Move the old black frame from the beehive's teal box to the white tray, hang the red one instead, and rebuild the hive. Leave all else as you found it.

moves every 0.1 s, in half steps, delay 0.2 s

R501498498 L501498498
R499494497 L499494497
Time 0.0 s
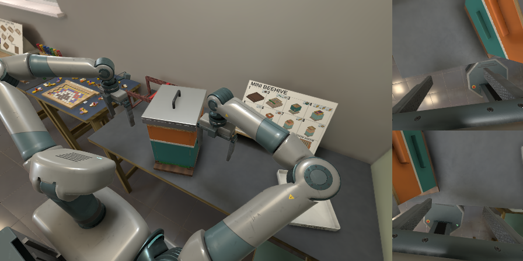C544 R518658377500600500584500446128e571604312 L409655424499600500584500445128e329578394

R499484497e499488502 L499484497e503486503
R499470497e499472502 L499468497e503470503
R501452496e499456502 L501452496e506452502
R501438496e499446502 L501436496e506444500
R501434496e499444502 L501432496e506440500
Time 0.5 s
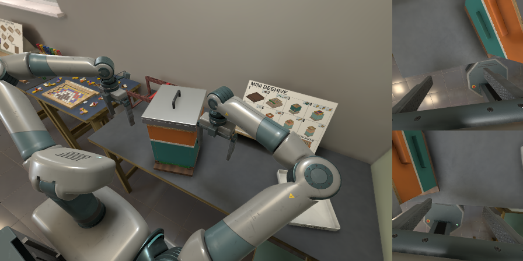C544 R518655377500600500584500446128e571601312 L408653424499600500584500445128e329575394

R501432498e499442502 L501432498e504440500
R499440497e499444502 L499440497e503442503
R499438497e499444502 L499440497e503442503
R499440497e499444502 L500440496e503442503
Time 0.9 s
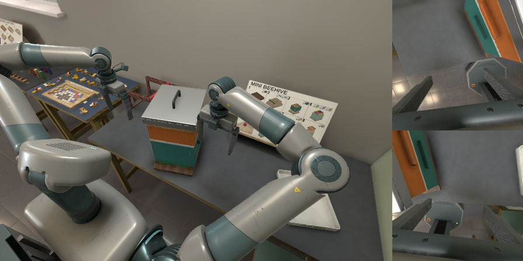C544 R518645377500600500584500446128e571591312 L409643424499600500584500445128e329566394

R501440498e499444502 L501440496e505442504
R501442498e501446503 L501442496e505442504
R501444496e501446503 L501442498e505442504
R500442496e501446503 L499442497e505442504
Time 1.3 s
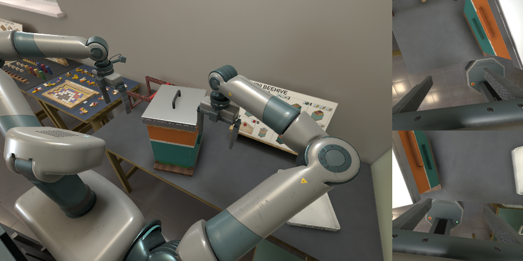C544 R518636377500600500584500446128e571582312 L408634424499600500584500445128e329557394

R500442496e501444503 L499442497e503442503
R499446497e501446503 L500446496e505442504
R501456498e503452503 L500454496e504446506
R501472498e503468503 L501470496e504462506
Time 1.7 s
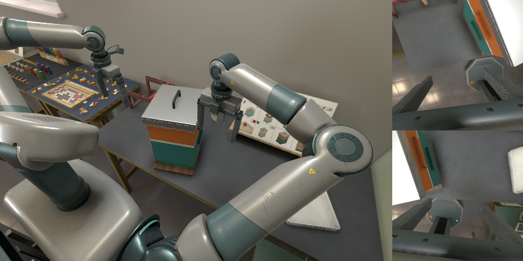C544 R518627377500600500584500446128e571574312 L408625424499600500584500445128e329548394

L501484498
hold
hold
R500496496
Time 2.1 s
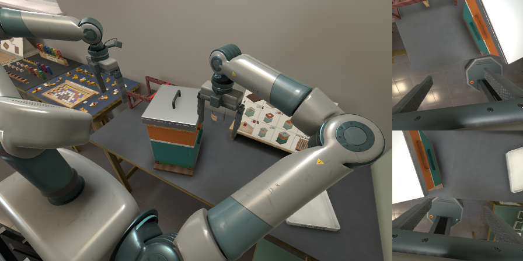C544 R518623377500600500584500446128e571569312 L409621424499600500584500445128e329543394

hold
R500496496
hold
B497503502
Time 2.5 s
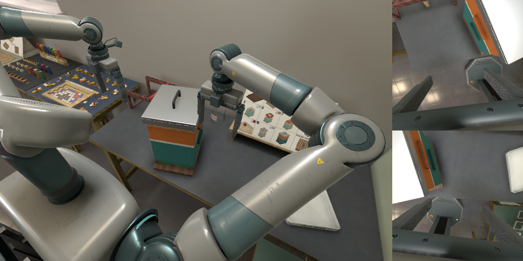C544 R518623377500600500584500446128e571569312 L408621424499600500584500445128e329543394

B489511507
B479520513
B469529519
B462536523
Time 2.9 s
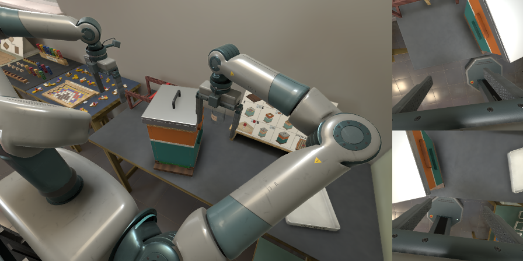C544 R513624377499600500585501447128e565569313 L402620423498600500585501447128e321543391

B456541527
B453543528
B453543529
B457541527
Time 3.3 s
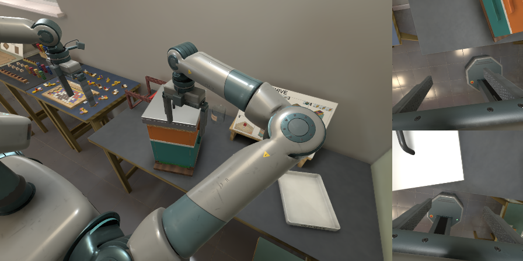C544 R480623377500600500589500454128e540569317 L366620414500600500588500453128e290543377

B462536524
B468530520
B477522515
B487513509
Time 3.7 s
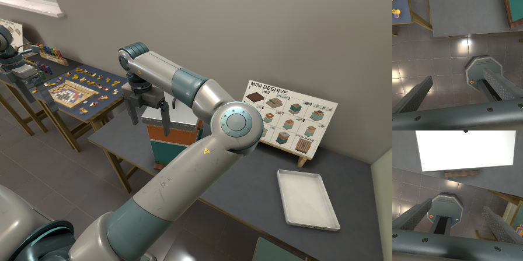C544 R451623375500600500592500460128e515569320 L335621404500600500591500459128e263543362

hold
hold
hold
hold
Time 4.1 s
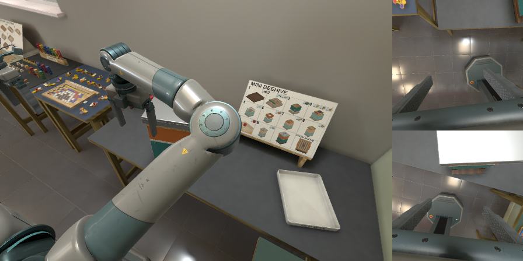C544 R446623375500600500592500462128e510570320 L330620402500600500592500461128e258543358

hold
hold
hold
hold
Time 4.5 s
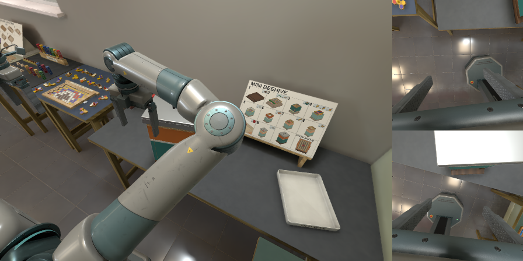C544 R446623375500600500592500462128e510569320 L329620401500600500592500461128e257543358

hold
R508498496499504502496 L503498499503502497495
R511496493500510504492 L503500499505504491490
R520494492498516510500 L503500499510506485500
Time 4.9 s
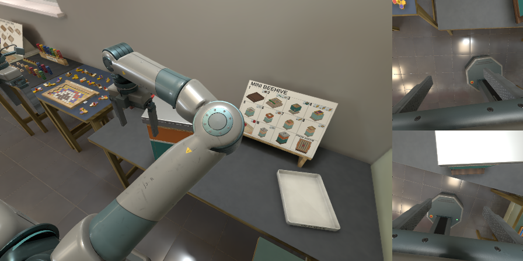C544 R446623375500600500592500461124e510569320 L330621402500600500592500461128e257544358

R531494492497524514495 L506502502514508480495
R543494493496532518500 L509504505517510470500
R551494494494538521496 L511504511521512465496
R554494492493542525500 L513506511523512462500
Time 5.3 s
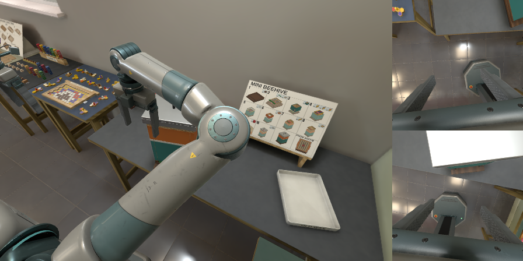C544 R450622374494600499587505451115e514571316 L330621402510599506590494457113e249549356

R555494495493544525496 L515506512526514459495
R555494495490544526500 L515506512526512459500
R557494496491544524496e535526451 L517506513526512459495
R555494497490544526500e533526452 L519506513524512458500
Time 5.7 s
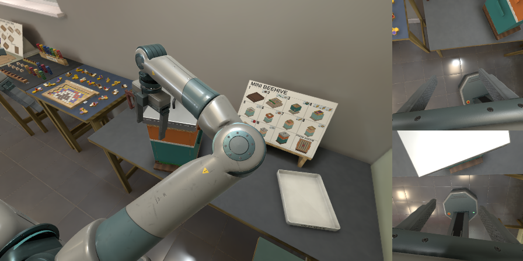C544 R459622374480598498573513432107e521577309 L332622405531593517584481449104e236567354

R556494499490544526495e530524454 L522506515525512456495
R554496499488544526500 L524510515525510456500
R553496501488544526496 L527510519523508455495
R552498502488544526500 L531512520523508455500
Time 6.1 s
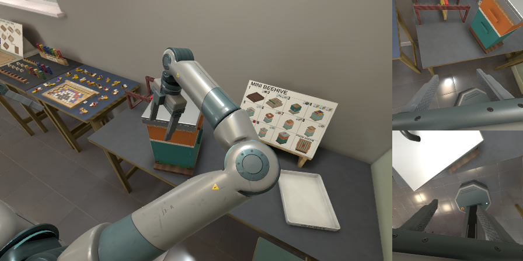C544 R467621374466594498552518417098e526581301 L335624407553581526575470441094e226595354

R552498504488544526496 L532514523521506455495
R554498505488544526500 L538518525519506454500
R551498506486544525496 L545524528519504454496
R551498506486544525500 L560534535517502453500
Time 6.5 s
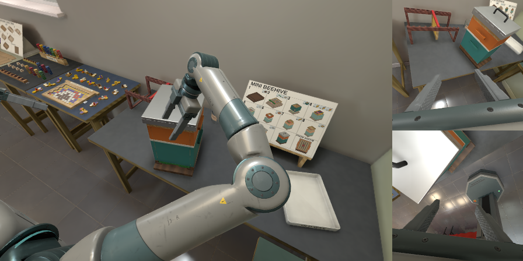C544 R475621375453588502529517406090e530585295 L340626411572562532564460434084e227630358

R548500507486544525495 L576544541515500454495
R548502509486544525500 L593554548513500464500
R549502512487544523496 L605560550512498474495
R548502514487544523500e510516472 L615564547512498490500e575570556
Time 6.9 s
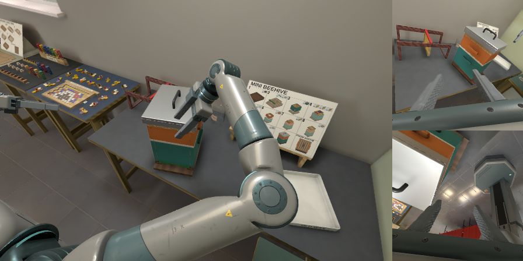C544 R483621376443582508503512401081e532589290 L350632418585540536552452430075e235655357

R546504513487544523496 L621566543515496501495e594566575
R546506515485544522500 L625564538520496514500e612562589
R543506516485544522496 L625562532525496524495e627556594
R542506518485544522500 L619554525531496533500
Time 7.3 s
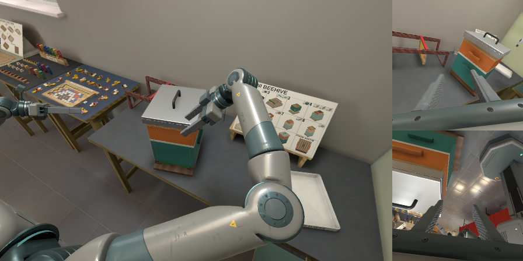C544 R490622379436575517479504402073e534592285 L368643425585535539552456427065e248666367

R542508518487546523495 L610546520534498536500
R542510520488546521500 L597536515535498537500
R540510519488546521496 L586530511538498535500
R537510520486546520500 L576524507539498534500
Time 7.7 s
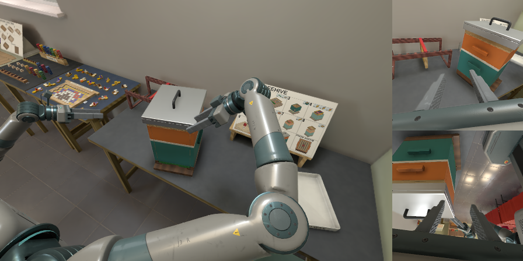C544 R497623382432569527456492410064e536595281 L386651430578542547559478422060e267673380

R537512522487546519500 L569522504539500534500
R536514524487548519500 L565518503539500532500
R535516526489548517500 L561516503539500532500
R533516525489548517500e505510476 L558512500539500532500
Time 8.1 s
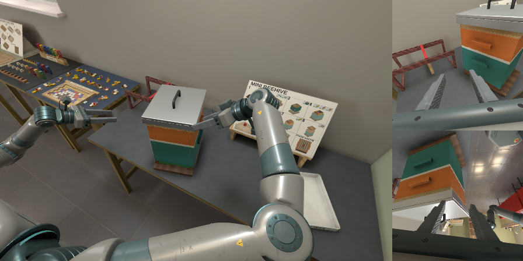C544 R503625386434564539437480425060e537598276 L398655431570544556560505421060e282675387

R533518527489548517500e503504475 L554510499540502530500
R531518526489548517500 L551506495542502531500
R528520528491548518500 L549506495542502531500
R528522528491548518500 L546504496543502529500
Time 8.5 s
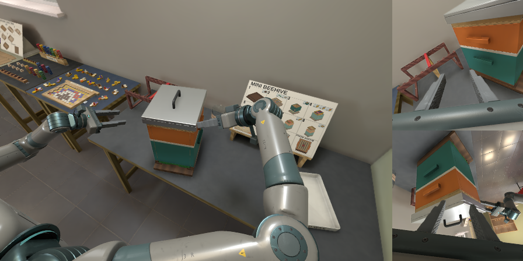C544 R509628390439561551423469445060e537599272 L407658431563543565557532424060e294676392

R527524529494548517500 L547504494541504528500
R525528531494548517500 L545502493541504528500
R523528530496550518500 L543502495541504528500
R519528529497550518500 L541500492543504529500
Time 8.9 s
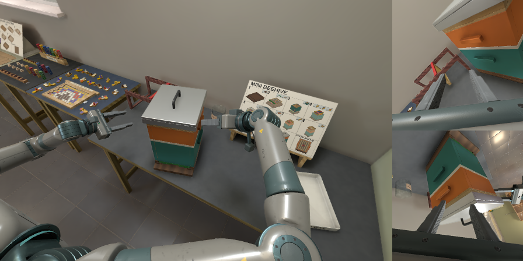C544 R513633395448558563415459468060e538600268 L415658431558537573549557433060e304676394

R517530530499548519500 L541498492543504527500
R515530529501548520500 L540498489543506527500
R512532530502546522500 L540498491543506527500
R508532529505546526500 L538496489541506526500
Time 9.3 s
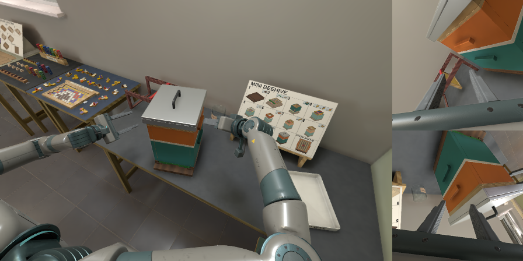C544 R517638400461554574414450491060e538602264 L422659430554528579537577448060e311676395

R505534527509544527500e500498500 L538496489541506526500
R502534524512540530500 L536496488541506526500
R496532522513538533500 L536494488543506527500
R493532519515534535500 L535494485543506527500e526484512
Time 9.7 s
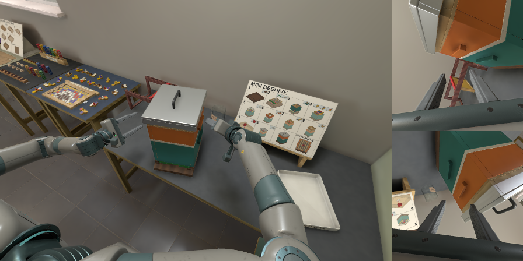C544 R519643405473547584422438509060e538602263 L428659428554517583523591466060e316675396

R489530517516530538500 L535494487541506526500
R488528515517528540500 L530496488536506524500
R485526512519524541500 L526494488531506520500
R486524510520522544500 L519496490526504516500
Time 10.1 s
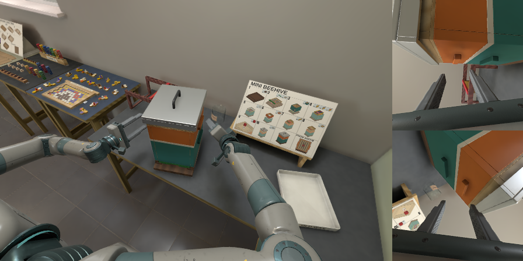C544 R518649408480535591438423516060e538601264 L434658427554506584509599487060e320673398

R483524506519518546500 L514494490521504512500
R483522504519514546500
R482520502519512547500 L503496497
R481518499519508547500e503560510
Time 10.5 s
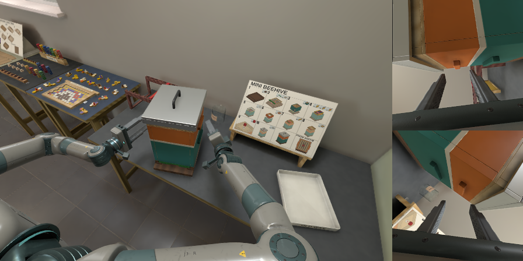C544 R516653410483521596460409513060e539606266 L437657426556500583501600499060e321672398

R479516499519506547500
R481514499516504544500
R482510497513502539500
R486508497510500529500
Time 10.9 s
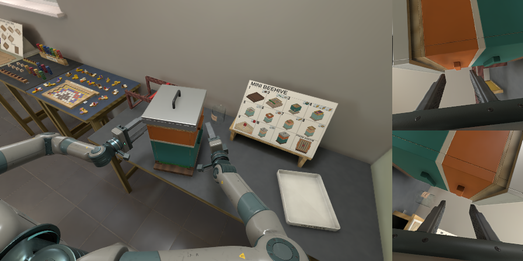C544 R514656410483508598485401505060e539615267 L437657425556500583500600500060e321672399

R488504498509500522500
hold
hold
hold
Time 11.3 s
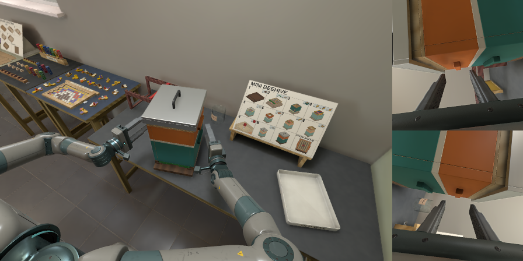C544 R512658410483501599499400501060e539618268 L437657425556500583500600500060e321672399

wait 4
R494496498 L494498498
L494496498
hold
hold
R496496499
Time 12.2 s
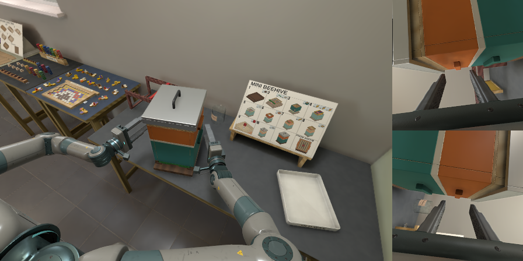C544 R512658410483500599500400500060e539619268 L437657425556500583500600500060e321672399

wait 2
R493498508500500500486 L502500505500500500486
R491498518500500500474 L507500515500500500474
R485498535 L518500526
R479500545 L528500534
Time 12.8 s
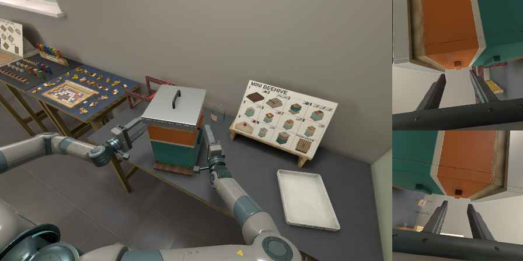C544 R511657410483500599500400500034e539619270 L437657426556500583500600500060e321672399

R472500552 L537500537e529484509
R470500553 L540498536
R471498545 L538496529
R477496534e493496548 L531498520
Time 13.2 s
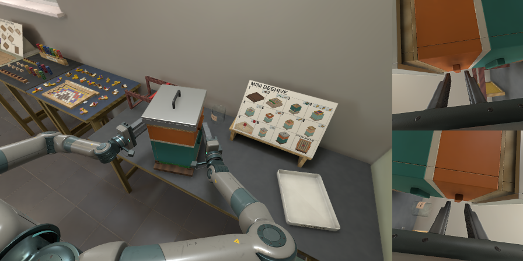C544 R508658418483500599500400500034e538619277 L443658432556500583500600500034e325670400

R484496520e494496532
L507498505
R492496504
R491496501500498500466 L504496495500502500466
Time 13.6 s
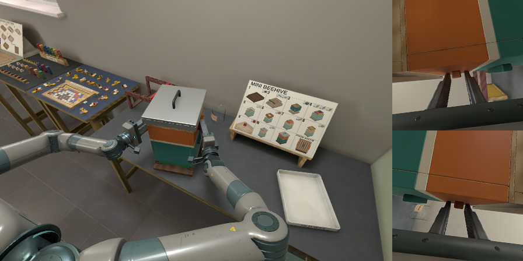C544 R506658422484500599500400500034e537619282 L446658435556500583500600500034e328669400

L504498495
hold
L504498495501502498500
hold
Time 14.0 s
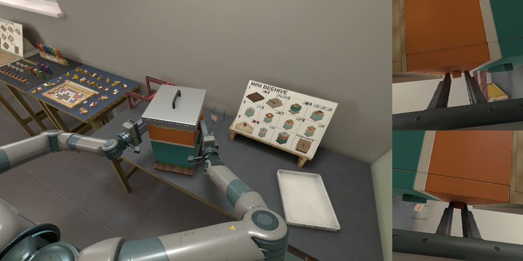C544 R506658423484500599500400500019e537619283 L446658435555500583499600500034e328669400

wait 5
R492488499 L504488495
R492478499 L504480495
R492460499 L504462495
R492444499 L504444495
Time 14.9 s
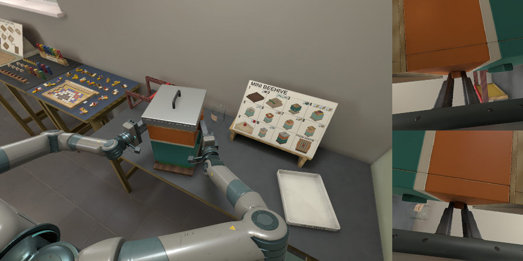C544 R506658423484500599500400500019e537619282 L446658435555500583500600500019e328669400

R488436498 L501438492
R486442497 L499444491
R486458497 L498460493
L500472494
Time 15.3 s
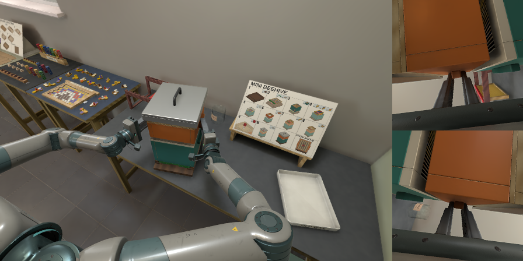C544 R507653423484502599501400502019e537615280 L447653435555502583499600498019e329666402

R489480500504498500500
hold
hold
hold
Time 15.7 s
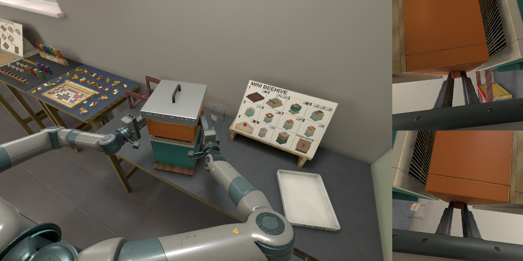C544 R506650423484502599500400502019e537615280 L446651435555502583499600498019e329666402

R481484499 L493484495
R470484501504500500500 L483484500503504497500e480488508
R450484503504502500500 L466484506503506497500
R430482506504504500500 L446484514503508497500
R403480509504506500500 L420482521503512497500
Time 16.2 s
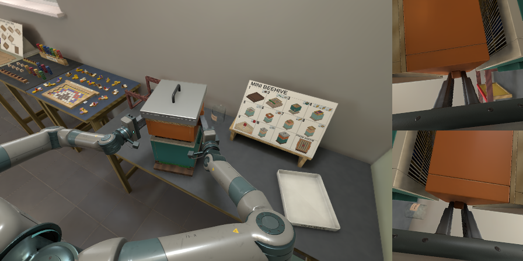C544 R505650423484502599500400502019e537614281 L445650436556502583499600499019e327664403

R379480510504508500500 L398482526503512497500
R361478512504510500500e472472605 L382482531503514497500e344464500
R350480513504510500500e462474620 L372482534503516497500e331456490
R344480512504510500500e450480633 L367482536503516497500e326448480
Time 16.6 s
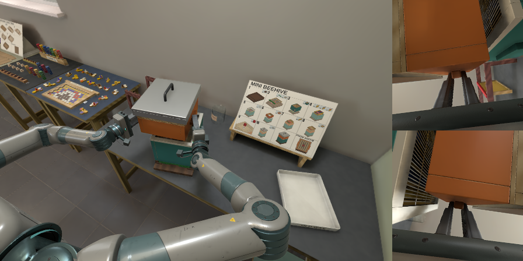C544 R492650424490501599500400501019e535611291 L433650440560502580499600499019e308661404

R342482512504510500500e443494637 L365484537503516499500
R340482511504510500500e429502644 L365482537503516499500
R340482511504510500500e418512647 L365482535503516499500
R340484511504510500500e404518648 L365484535503516499500
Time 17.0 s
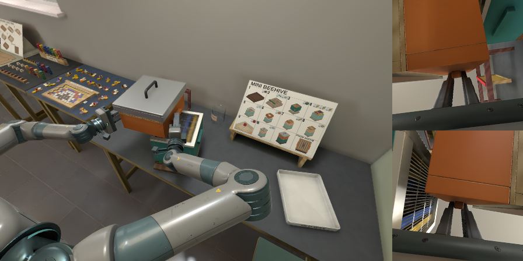C544 R470649426499501600500400501019e527608312 L412649446566501575499600499019e280653400

R340490511504510500500e395526644 L365490535503514499500
R346506513504508500500e384540638 L370506535503514497500
R353526511504508500500 L377526531503512499500
R371554509504506500500 L394554527503510499500
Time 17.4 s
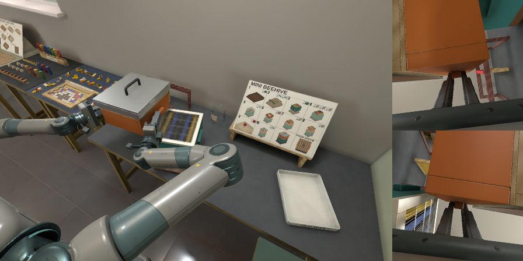C544 R447649428507502600500400502019e511612335 L391649453573501568499600499019e256644389

R393578507e399590578 L415578522503508499500
R421600505502500501500e419594551 L440600512
R444618502502498501500e435596531 L462618505
R459628502e447598517 L477628500
